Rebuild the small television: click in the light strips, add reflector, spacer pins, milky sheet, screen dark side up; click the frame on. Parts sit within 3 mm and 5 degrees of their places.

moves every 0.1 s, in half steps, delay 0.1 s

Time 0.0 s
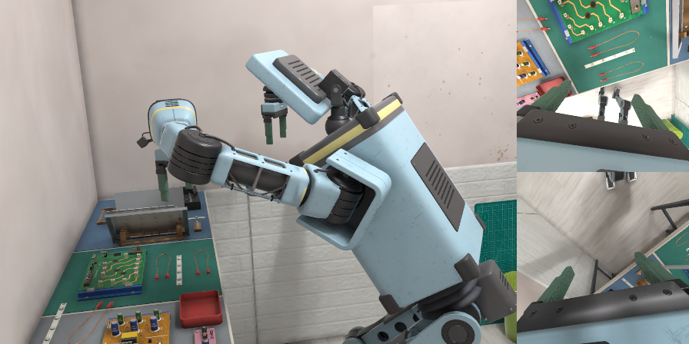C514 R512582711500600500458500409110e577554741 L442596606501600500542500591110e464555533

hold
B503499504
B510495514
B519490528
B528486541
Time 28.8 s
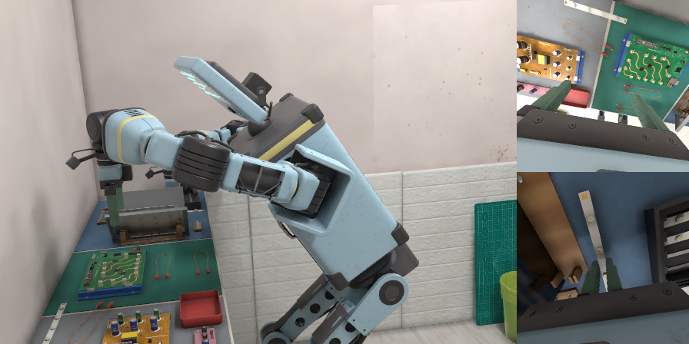C514 R418644726499600500495500600013e479586774 L411596564500600500486500599110e469555515

R496462549501544498500
R497468558501550498500
R497472567500556500500
R498480570500554500500
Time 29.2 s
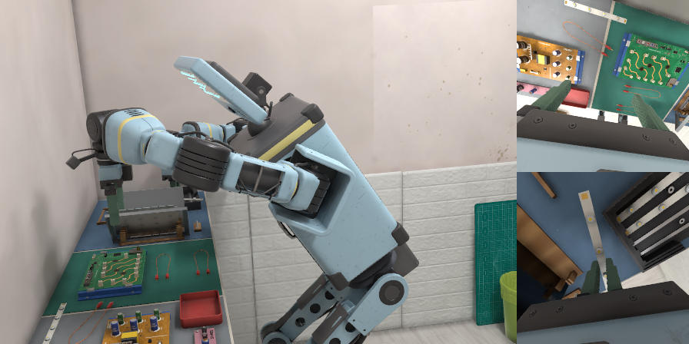C514 R418635737500600500530500595013e485586776 L411596564500600500486500599110e469555515

R497488567502552501500
R498496565502550501500
R498502565500548500500
R498508570500550500500
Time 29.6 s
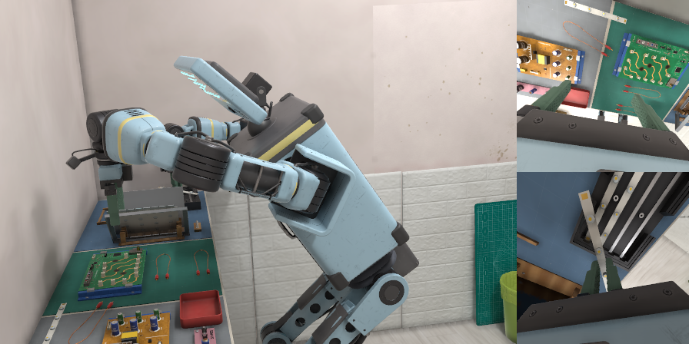C514 R418632752500600500566500575013e490585777 L411596564500600500486500599110e469555515

R498512574503554499500
R498514570503552499500e511508501 Le500500500
R498518559500546500500
R498520550500540500500
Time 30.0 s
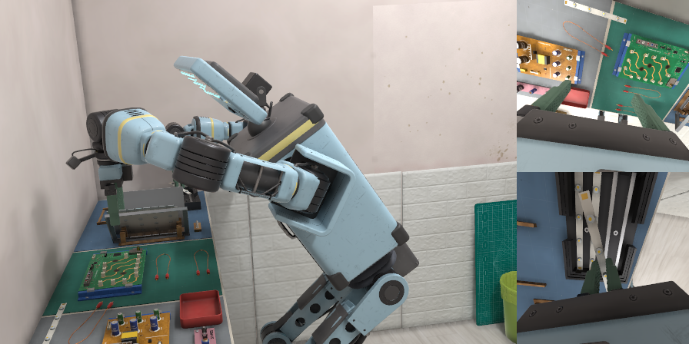C514 R417635767501600500590499544013e493586777 L411596564500600500486500599110e469555515

R498522546502534501500
R499524530502524501500
R500524518500514500500
R501516507500506500500
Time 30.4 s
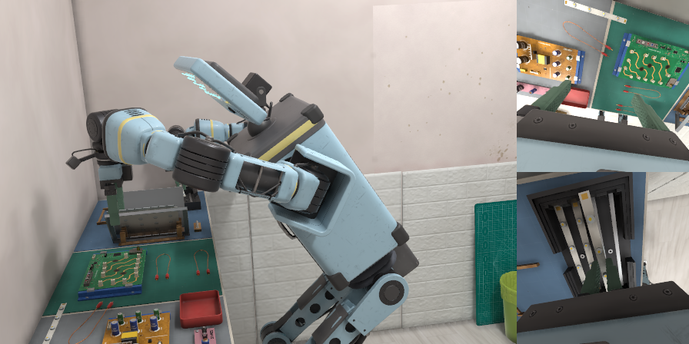C514 R417639777500600500598500520013e494587778 L411596565500600500486500599110e469555515

hold
hold
hold
hold
hold
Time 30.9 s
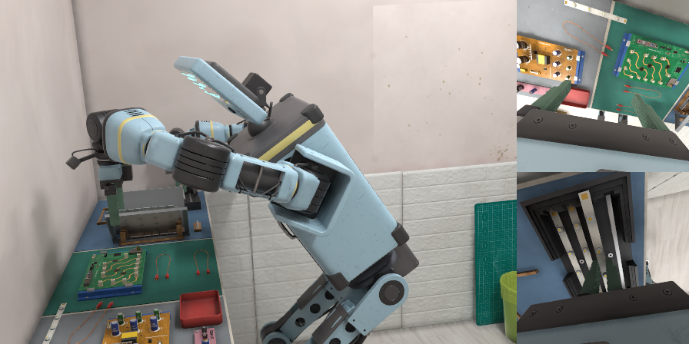C514 R417641778500600500599500517013e494587778 L411596565500600500486500599110e469555515

hold
R500506496494500499500
R503514490488500501500
R503518493491500500500
R501516498496500500500
R499510502
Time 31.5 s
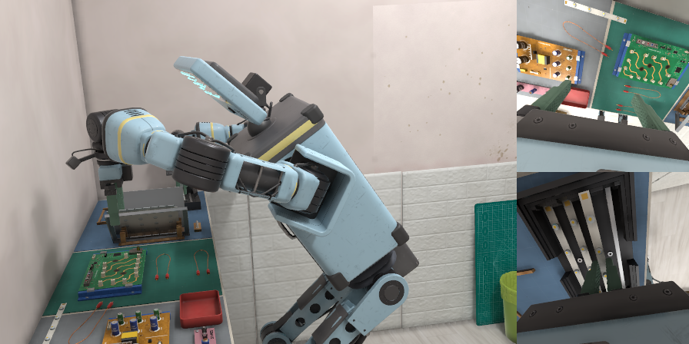C514 R418644776500600495599501517013e495587778 L411596565500600500486500599110e469555515

R500504504
R500504504504500500500
R499508502508500502500
R499510502508500502500
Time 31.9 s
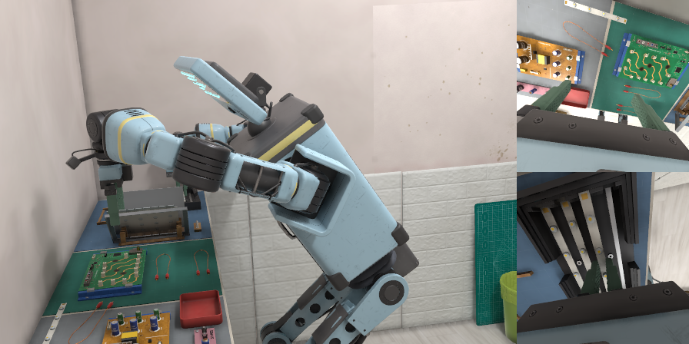C514 R418645777500600495599501517013e494587778 L411596565500600500486500599110e469555515

R500510500508500502500
R500512500
R500514500
R500510500
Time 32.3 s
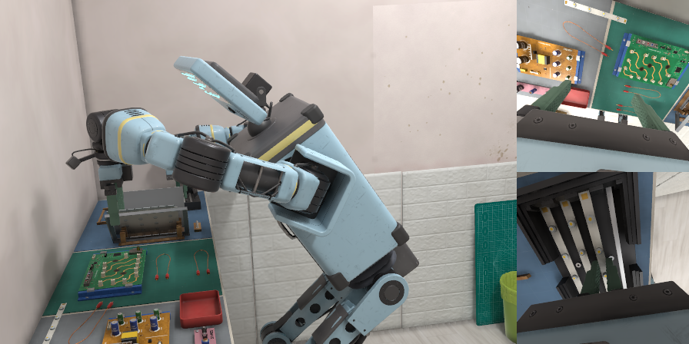C514 R417648777499600501598501517013e495587778 L411596564500600500486500599110e469555515

R500506500
hold
hold
hold
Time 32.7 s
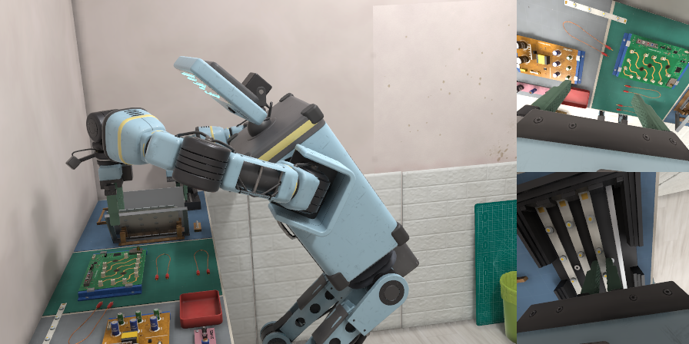C514 R417649777499600501599501517013e495587778 L411596564500600500486500599110e469555515

R500500500500500500510
R500500500500500500506
hold
hold
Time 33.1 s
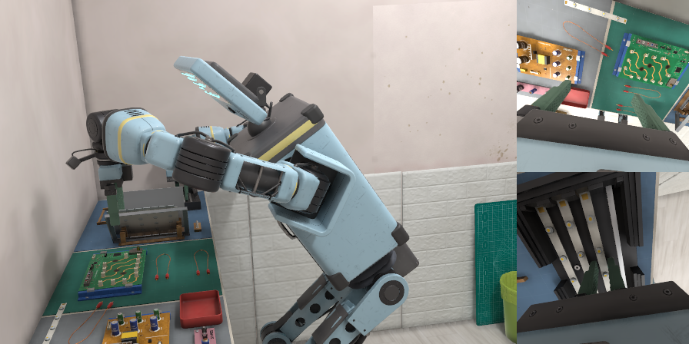C514 R417649777499600501599501517019e495587778 L411596564500600500486500599110e469555515

R500498500
R501494503498500499500
R503492504499500497488
hold
hold
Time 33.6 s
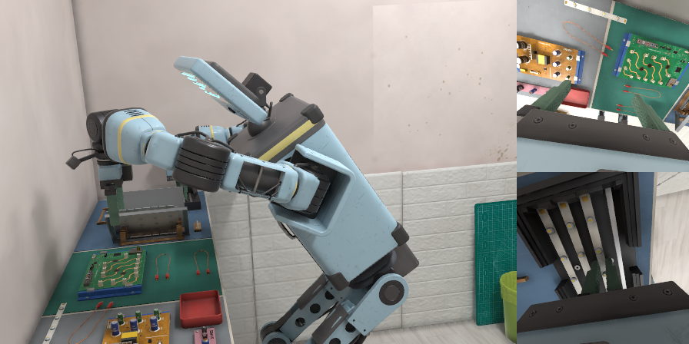C514 R418648778500600500599500517004e495587778 L411596565500600500486500599110e469555515

hold
R500506500
R500518500
R500524500
R500528500
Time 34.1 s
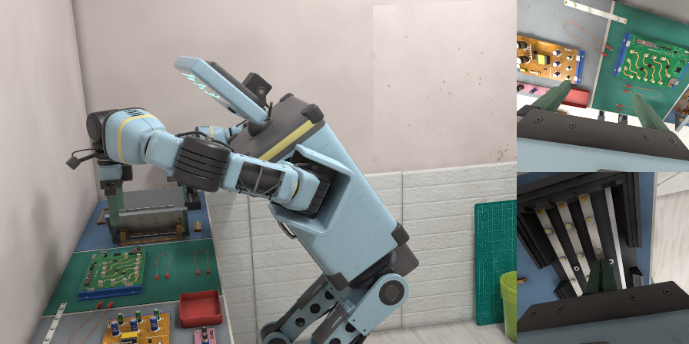C514 R418650778500600500599500517003e494587778 L411596564500600500486500599110e469555515

R500532500
hold
hold
R500510500
